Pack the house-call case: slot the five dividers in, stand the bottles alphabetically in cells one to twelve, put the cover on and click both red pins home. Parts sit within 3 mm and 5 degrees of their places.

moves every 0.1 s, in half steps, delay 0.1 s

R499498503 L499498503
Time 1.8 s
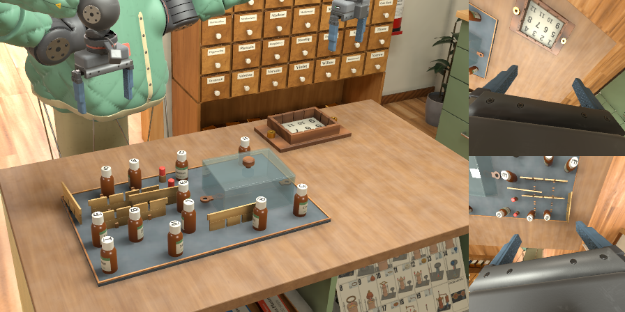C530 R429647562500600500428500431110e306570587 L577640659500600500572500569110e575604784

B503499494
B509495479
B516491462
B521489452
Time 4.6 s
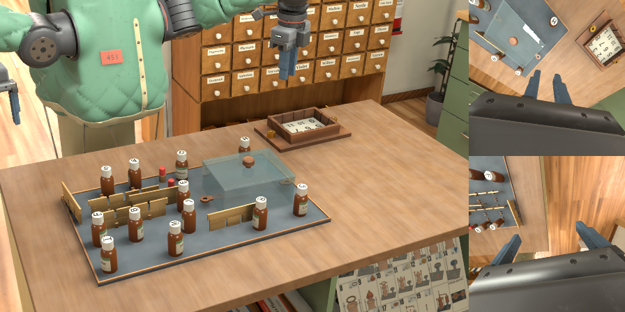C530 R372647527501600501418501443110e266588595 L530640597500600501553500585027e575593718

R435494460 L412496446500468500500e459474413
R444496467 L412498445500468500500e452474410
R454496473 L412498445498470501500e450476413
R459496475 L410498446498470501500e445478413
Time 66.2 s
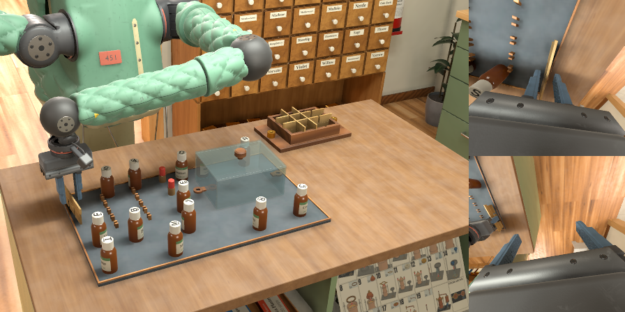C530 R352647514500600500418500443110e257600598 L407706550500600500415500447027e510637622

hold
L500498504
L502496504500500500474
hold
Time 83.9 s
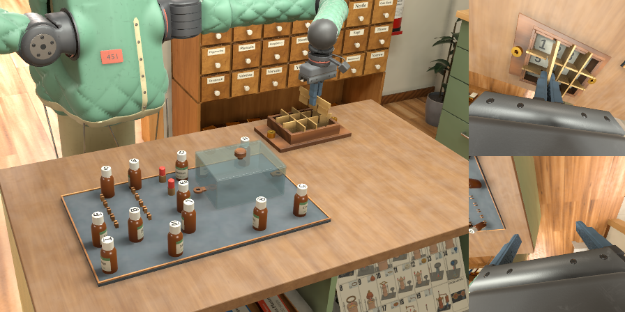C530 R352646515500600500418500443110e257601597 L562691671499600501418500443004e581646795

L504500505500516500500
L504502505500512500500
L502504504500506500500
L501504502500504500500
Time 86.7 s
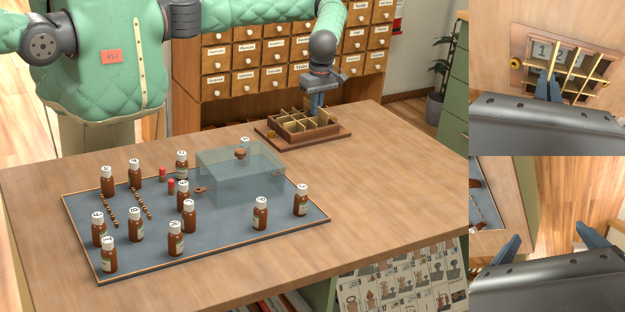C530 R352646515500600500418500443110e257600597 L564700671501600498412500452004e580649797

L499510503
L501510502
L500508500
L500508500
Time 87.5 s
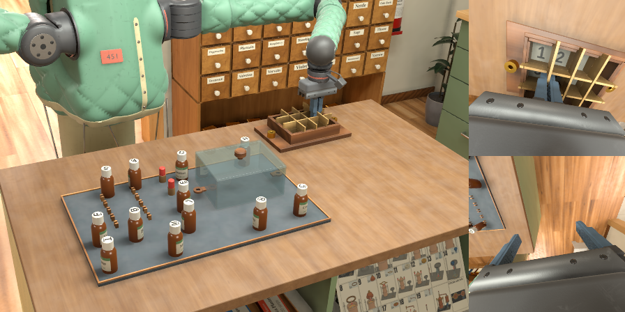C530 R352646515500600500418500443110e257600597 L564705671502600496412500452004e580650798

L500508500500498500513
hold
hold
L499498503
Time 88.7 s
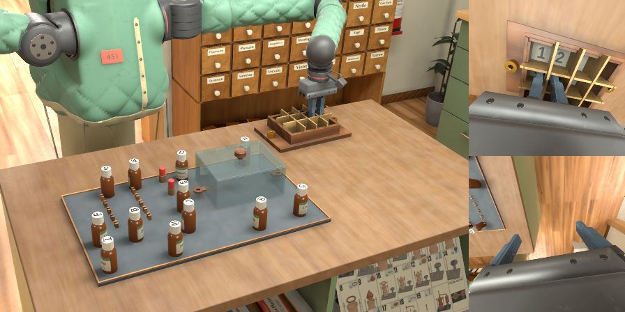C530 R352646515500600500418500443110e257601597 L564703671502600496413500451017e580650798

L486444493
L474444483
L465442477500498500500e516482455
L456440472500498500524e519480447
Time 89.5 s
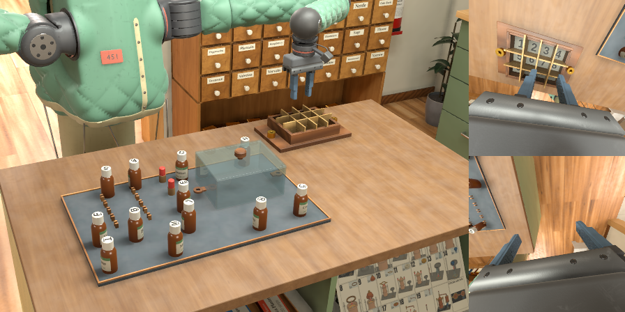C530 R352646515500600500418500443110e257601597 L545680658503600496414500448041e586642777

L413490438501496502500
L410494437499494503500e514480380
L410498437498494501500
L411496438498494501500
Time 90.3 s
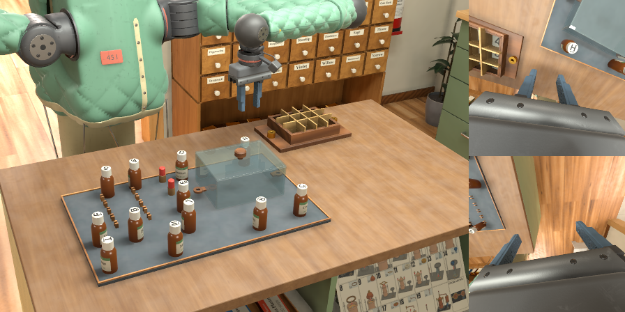C530 R352646514500600500418500443110e257600597 L507678629502600498419500442041e588634726

L411498438498496501500e471488374
L413496439498496501500e467490380
L413496438499494503500e460492379
L413498438501494502500e454494380
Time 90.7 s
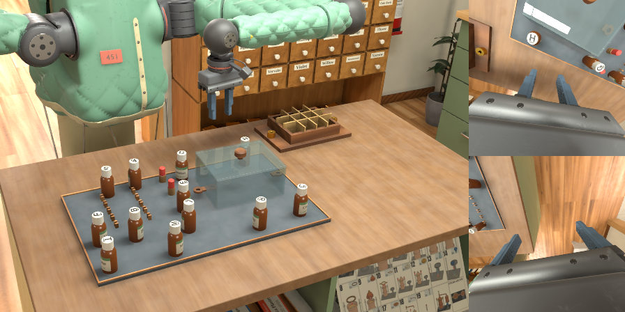C530 R352646514500600500418500443110e257600597 L488678615502600497421500439041e581631700

L413500438500494500500e449494383
L413500438e445494389
L413500438498496501500e440498393
L411502438499494503500e435500396
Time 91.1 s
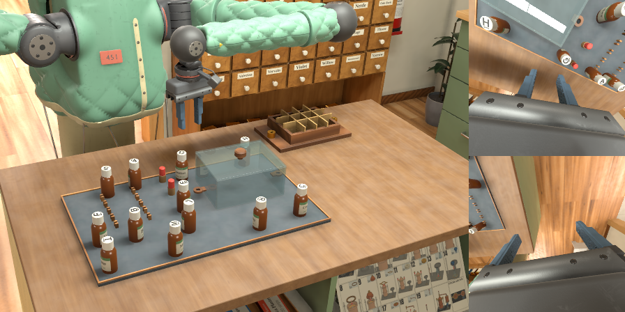C530 R352647514500600500418500443110e257600597 L471679602502600498423500436041e572629681

L413506439499494503500e434504403
L416512440498496501500e432506408
L429516449498496501500
L443518459498496501500
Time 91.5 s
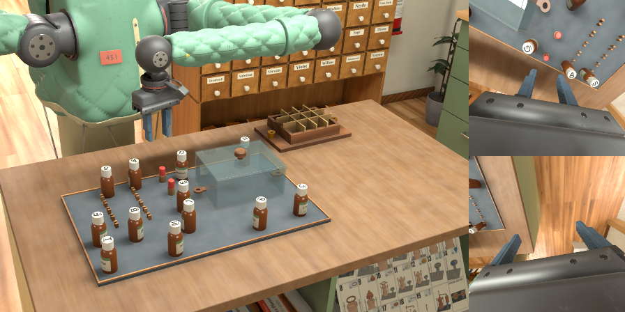C530 R352647514500600500418500443110e257600598 L450682587501600498426500433041e555628657

L452516465
L458514471500498500500
L470514479
L478516486498498501500
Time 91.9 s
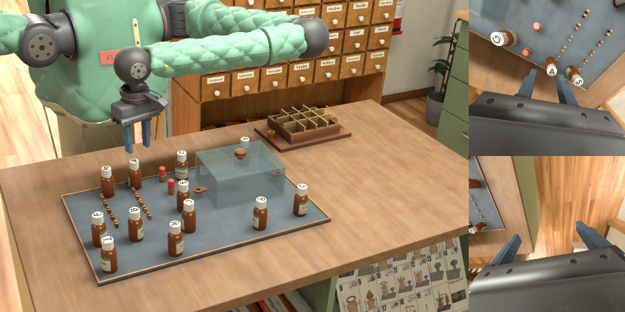C530 R352646514500600500418500443110e257600598 L441686580501600499427500432041e547631648

L488512494
L498506501
hold
hold
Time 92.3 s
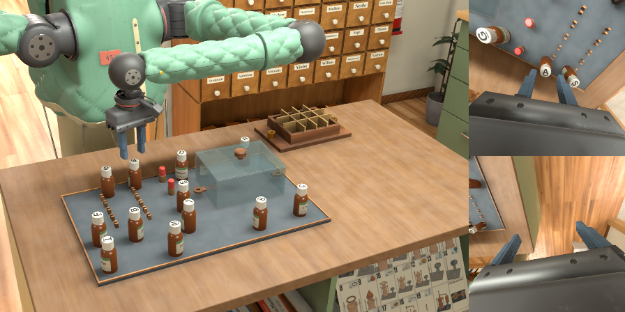C530 R352646515500600500418500443110e257600598 L440688579501600498427499431041e546632647

hold
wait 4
L500496504
hold
hold
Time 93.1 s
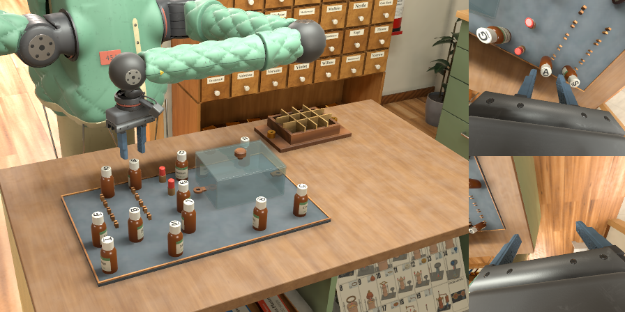C530 R352646515500600500418500443110e257600598 L440688579501600498427499431041e546632647

hold
L501508502
L502518504e495510494
L502526504
L502526504
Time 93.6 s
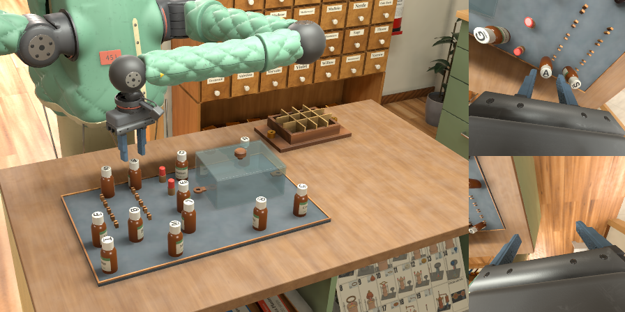C530 R352646515500600500418500443110e257600598 L440690579501600498427499431041e547633647

L502522504
L501510502500500500500
hold
hold
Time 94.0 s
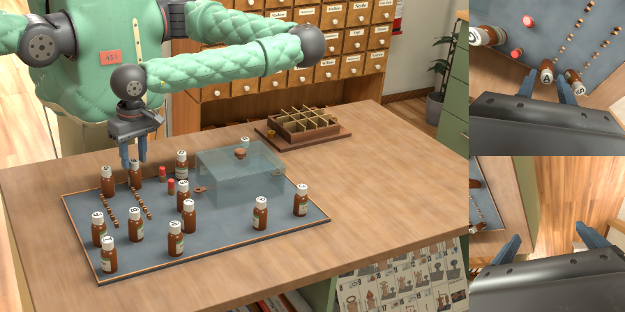C530 R352646514500600500418500443110e257600598 L440695579501600498427499431041e547635647

L499498503500500500460
hold
hold
hold
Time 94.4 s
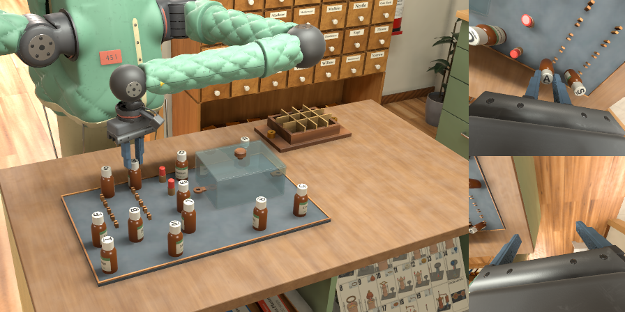C530 R352646515500600500418500443110e257600598 L440696579501600498427499431023e547635647

L502496504
hold
hold
hold
L502486504
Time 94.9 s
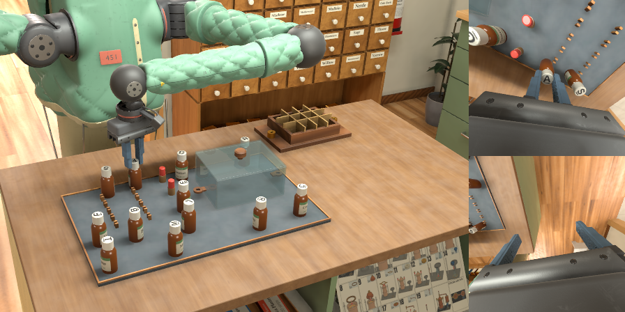C530 R352646514500600500418500443110e257600598 L440695579501600498427499431023e547635647

L503474505
L510462511
L518454516500498500500
L530450521500496500500
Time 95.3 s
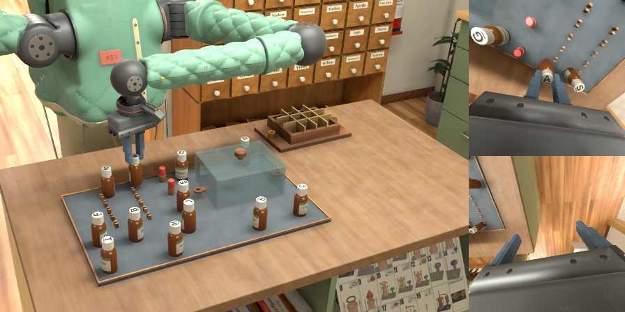C530 R352647514500600500418500443110e257600598 L441690581501600498428499431023e549632649

L537450527500496500500e522476527
L547444533500494500500e532470540
L557438541500492500500
L570442549500492500500
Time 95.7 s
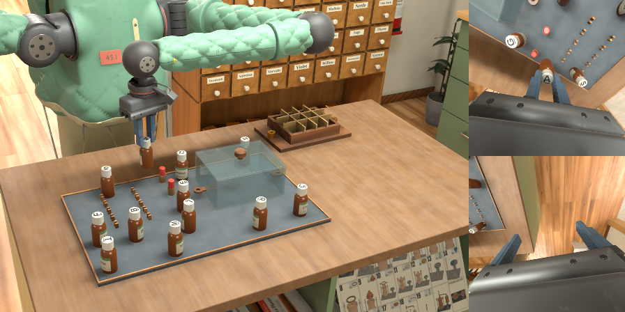C530 R352646514500600500418500443110e257600598 L448681585501600498430499429023e554627656

L576452552500492500500
L582462556500490500500e551492575
L586472559500490500500e552496581
L588480560500490500500e553502588
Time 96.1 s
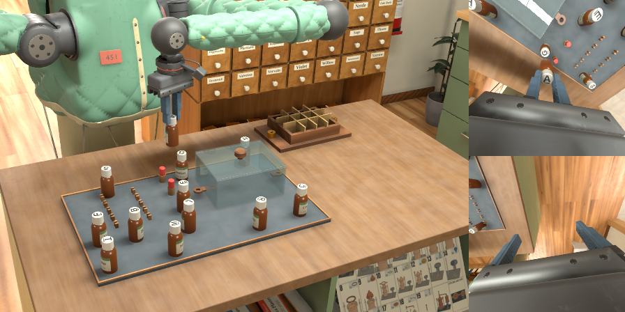C530 R352646515500600500418500443110e257600598 L467670597501600498435499424023e569623677

L592484563502490499500e549508589
L594490562501490497500e547510593
L594494562499490498500e545516598
L591494561500490500500e540518598
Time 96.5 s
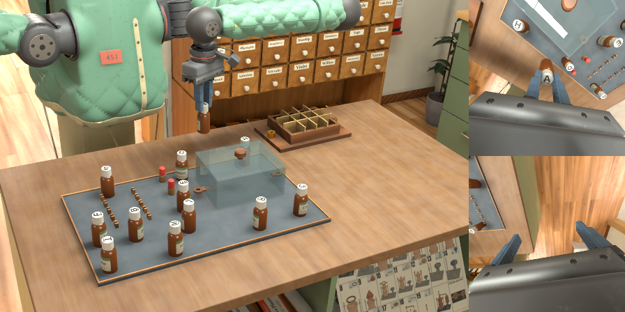C530 R352646515500600500418500443110e256601598 L484668609501600498441499420023e577624693

L592496563500490500500e535518601
L591498561500490500500e528516600
L591498561500488500500
L590496559500488500500
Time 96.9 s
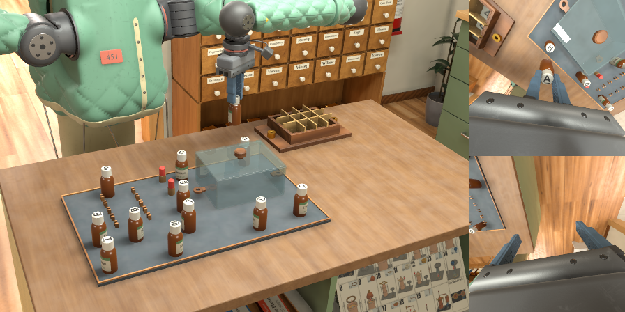C530 R352646515500600500418500443110e256601597 L504667621501600497447499415023e586627718

L591498561500490500500
L592500563502490499500e511518601
L591500561501490497500e506516597
L591498561499490498500e501520595
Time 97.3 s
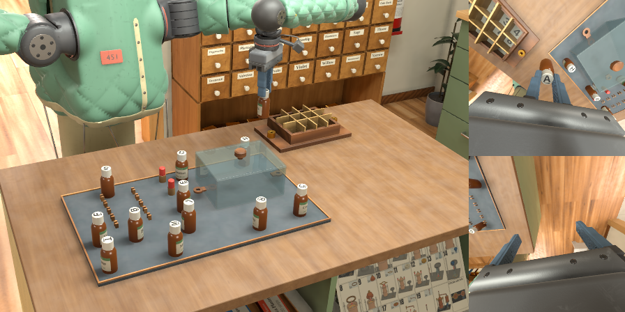C530 R352646515500600500418500443110e257601597 L524668634501600498454499411023e589632742

L591502561500490500500e496518595
L591504561500490500500
L591506561499490498500
L587512558499490498500
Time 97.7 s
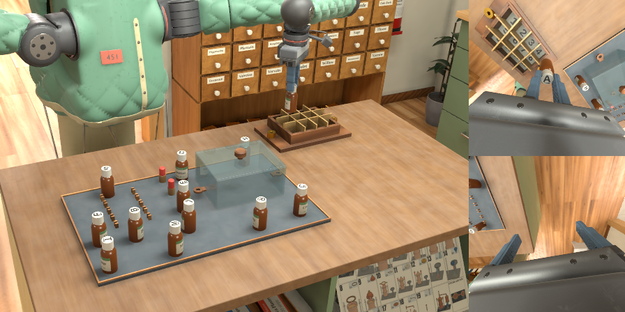C530 R352646515500600500418500443110e257601597 L546669649502600497462498408023e588637769

L585518557500490500500
L572522548500492500500
L558524539500492500500
L550522531e490510536
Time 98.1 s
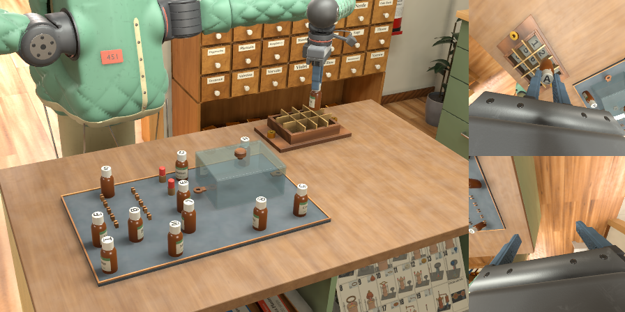C530 R352646515500600500418500443110e257601597 L563673659502600497468498405023e585642784

L542520529499496498500e491504527
L531518523499496498500
L518518516
L510514506
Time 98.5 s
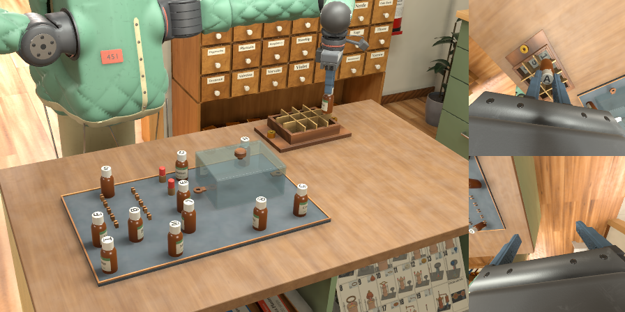C530 R352646515500600500418500443110e257601597 L571678664502600497471498404023e583643790

L504508503
hold
hold
hold
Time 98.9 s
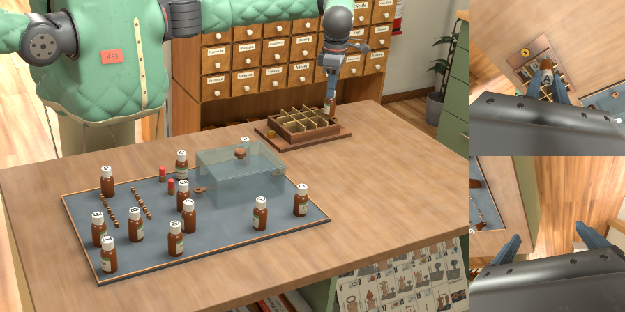C530 R352646515500600500418500443110e257601597 L572680665503600497471498404023e582644791

hold
hold
L498498501
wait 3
L499502503
L500508504
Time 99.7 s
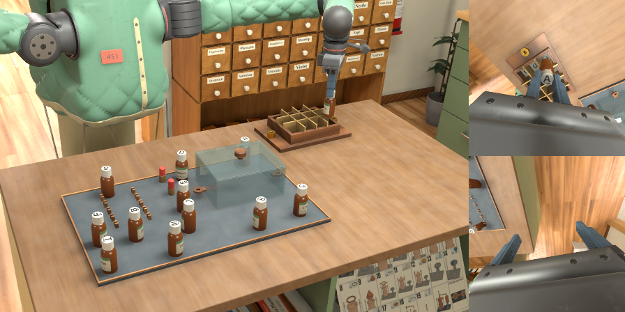C530 R352646515500600500418500443110e257601597 L572680665503600497471498404023e582644791

L500516504
L500522504
L501534502
L500544500
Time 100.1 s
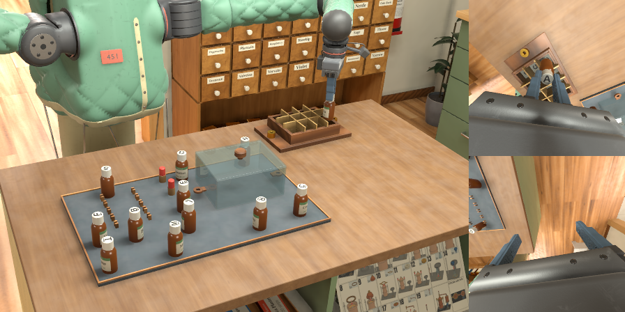C530 R352646515500600500418500443110e257601597 L572685665503600497471498404023e582645792

L500540500
L501528502
L499516503
L499508503500498500510
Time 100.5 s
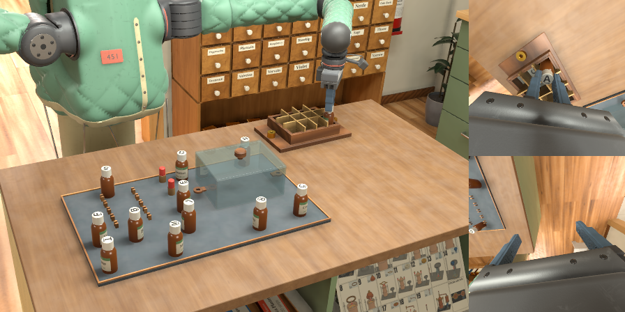C530 R352646515500600500418500443110e257601597 L573693665503600497471498404023e582647792

L499502503500498500509
hold
hold
hold
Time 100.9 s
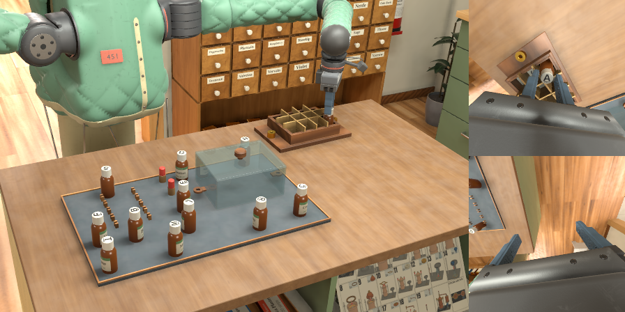C530 R352646515500600500418500443110e257601597 L572694665503600497472498404032e582647792

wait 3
L500486500
L498474501
L490466494
L482464484500500500509
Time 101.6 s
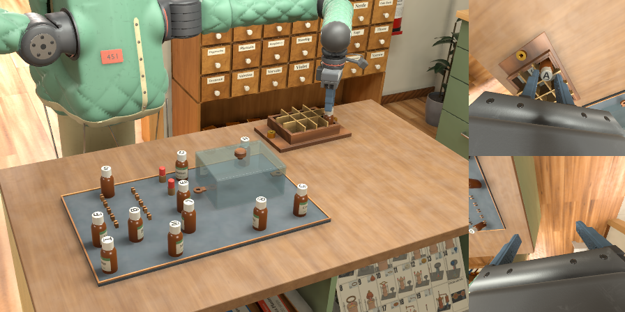C530 R352646515500600500418500443110e257601597 L572690664503600497472498404032e582646791

L474468473e513482454
L468474465e516486446
L459466455e518484436
L452460450
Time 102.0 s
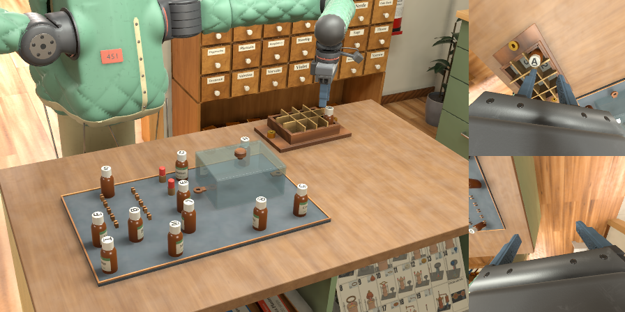C530 R352646515500600500418500443110e257600597 L565683656503600498472498404041e585643781

L441466437
L432482428501500502500
L428492424e516484388
L425494421e511482384
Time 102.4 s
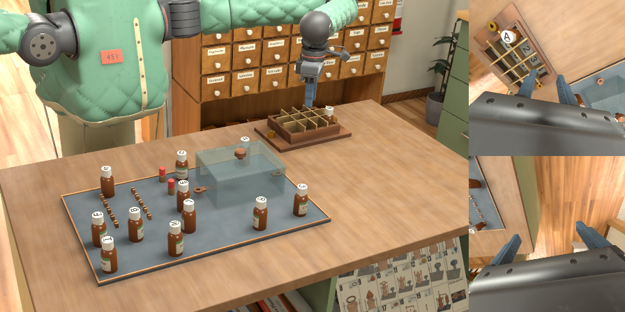C530 R352646515500600500418500443110e257601597 L553679643502600498472499404041e588640767

L427496422e506484386
L426498420
L427498422
L428496424
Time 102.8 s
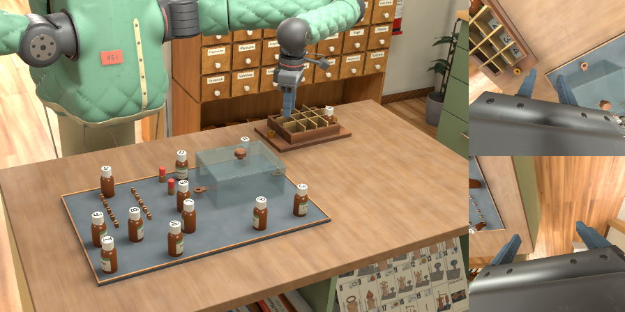C530 R352647514500600500418500443110e257601597 L535678623502600498472499404041e589636737

L430498423e486488387
L429498421e481488385
L428496424e474490386
L428496424e471496388
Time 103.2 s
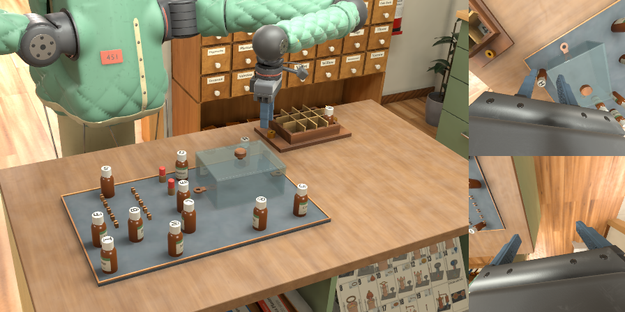C530 R352646514500600500418500443110e257601597 L519678605502600498472499404041e585633713

L427496422e466500388
L427496422e460498388
L426498420e455496391
L429496421498502501500e450494395
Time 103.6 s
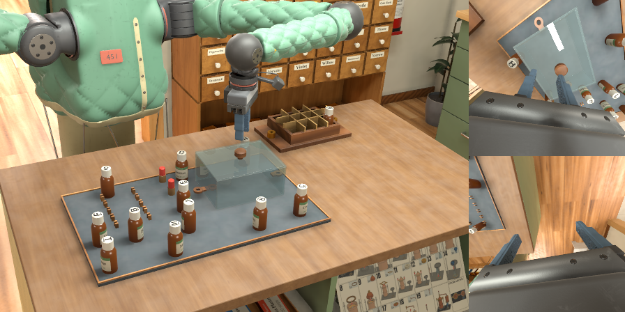C530 R352647514500600500418500443110e257601598 L503678587502600499472499404041e577631690

L430496423e447498399
L427496422e443504399
L427496422e437502401
L426498420e431500402
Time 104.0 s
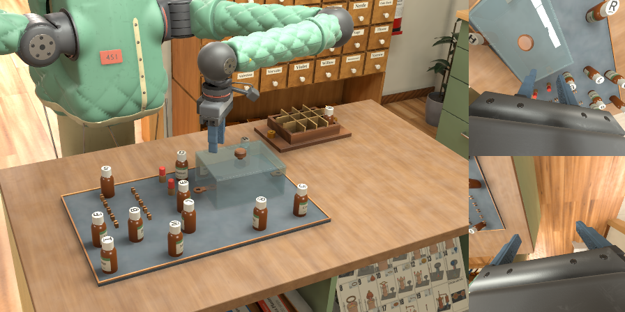C530 R352647514500600500418500443110e256600598 L487678570502600498471499404041e565630670

L426498420e428504406
L427498422e427506411
L427500422499500503500e420504412
L430502423
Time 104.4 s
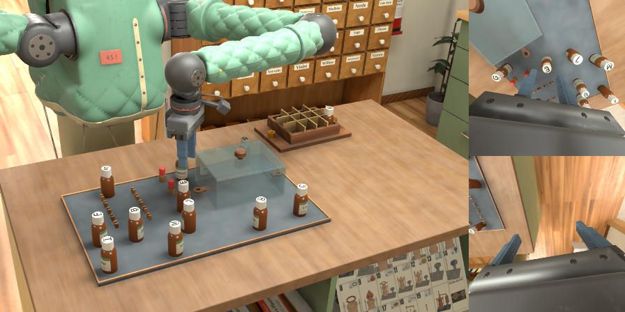C530 R352647514500600500418500443110e257600598 L473678554501600499471499404041e554630655

L429506421
L432510426
L441516437e421514436
L454518449
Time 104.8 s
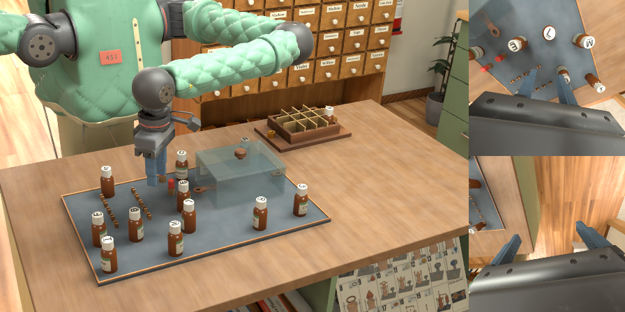C530 R352647514500600500418500443110e257600598 L458681537501600499471499404041e537631640

L462514458
L468512465
L475514474
L482516482
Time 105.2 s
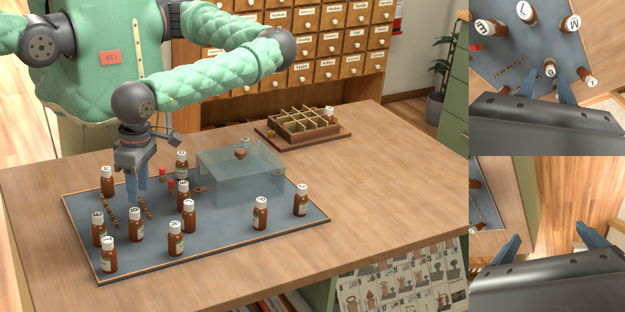C530 R352646515500600500418500443110e257600598 L449685527501600499471499404041e525634630

L494510492
L498506501
hold
hold
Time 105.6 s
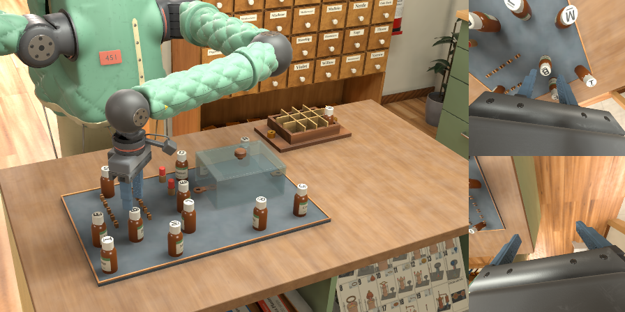C530 R352646515500600500418500443110e257600598 L448688526501600498471499404041e523635629

hold
hold
L500506504
L503518505e489512492
L503528505
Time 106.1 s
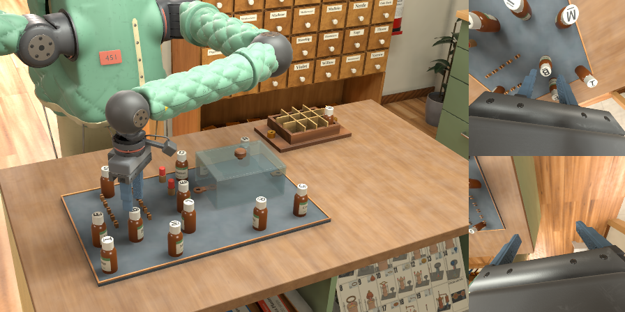C530 R352646514500600500418500443110e257600598 L448690526501600498471499404041e524636630

L502528504
L499520503
L499510503
hold
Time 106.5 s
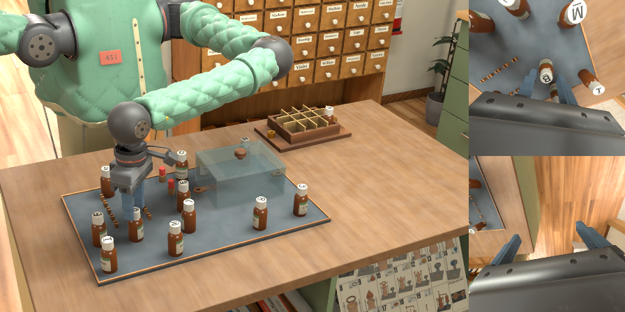C530 R352647514500600500418500443110e257600598 L448695526501600498471499404041e524638629

hold
L502496504500500500460
hold
L501496502
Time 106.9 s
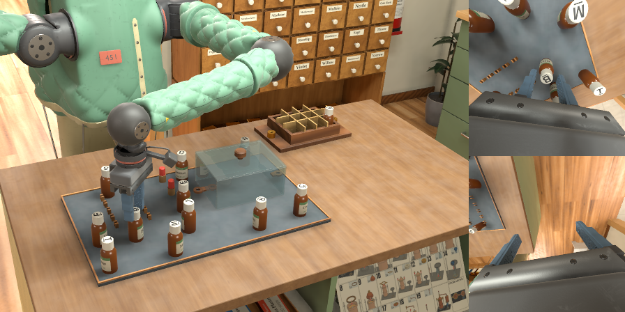C530 R352646515500600500418500443110e257600598 L448695526501600498471499404024e524639629

hold
hold
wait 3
L502494504
hold
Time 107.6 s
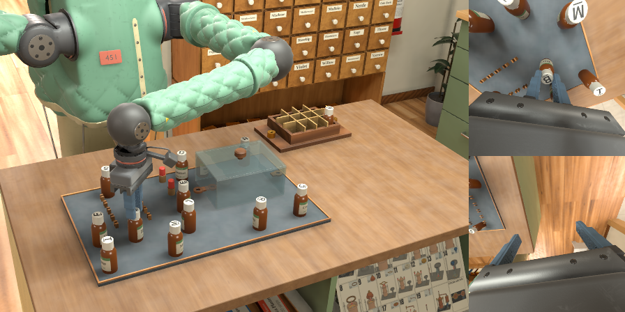C530 R352646515500600500418500443110e257600598 L448695526501600498471499404023e524639629

L500496504
hold
hold
L502486504
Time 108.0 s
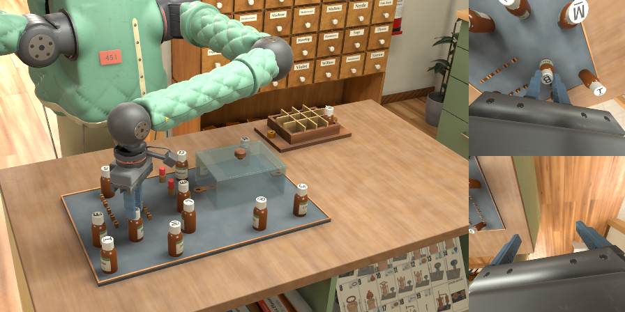C530 R352646514500600500418500443110e257600598 L448695526501600498471499404023e524638629

L503472505
L508460512
L513452518
L521450525e511478510
